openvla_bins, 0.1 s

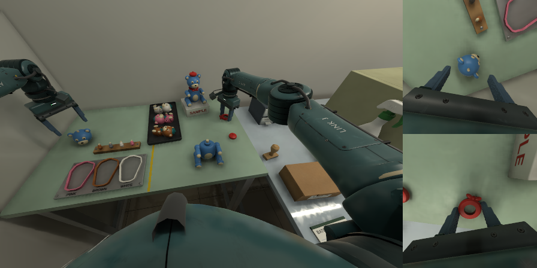R 130 -96 713, 1 70 71, -54 -60 60, 50. L -521 -35 538, 1 71 70, -49 62 -62, 86. Base. Camera 451, 0 -71 -71

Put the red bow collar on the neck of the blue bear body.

128 128 128 128 128 128 94 128 128 128 128 128 128 200 128 128 128
